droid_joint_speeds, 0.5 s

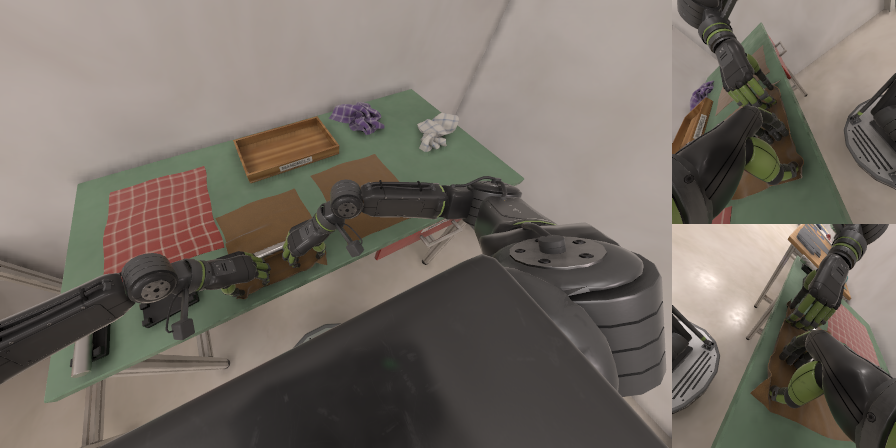R joints 41 45 -67 119 69 -56 -24, 334 -62 866, 0 2 -100, 9 100 2, 43, tips 15 18 125, 21 76 125, 4 76 125, -13 77 122, -28 79 109. L joints 64 54 -95 121 75 -39 -20, 323 91 868, 0 -3 -100, -10 99 -3, 44, tips 15 -18 124, 21 -76 125, 4 -76 125, -12 -77 122, -28 -79 109. Torso joints 474. Base. Head -25 58. Camera 85 -29 1428, 48 -22 -85, -42 -91 0

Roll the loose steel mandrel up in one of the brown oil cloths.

[0.00, -0.01, 0.00, -0.01, 0.00, 0.00, 0.00, 0.65, 0.001, 0.011, 0.000, 0.000, -0.008, 0.001, 0.000, -0.010, 0.000, 0.000, -0.012, 0.000, 0.000, -0.013, 0.000, -0.01, -0.02, 0.00, -0.02, -0.01, 0.00, 0.01, 0.65, -0.001, -0.010, 0.000, 0.000, 0.010, 0.000, 0.000, 0.009, 0.001, 0.000, 0.010, 0.000, 0.000, 0.013, 0.000, 0.000, 0.000, 0.000, 0.000, 0.00, 0.00]
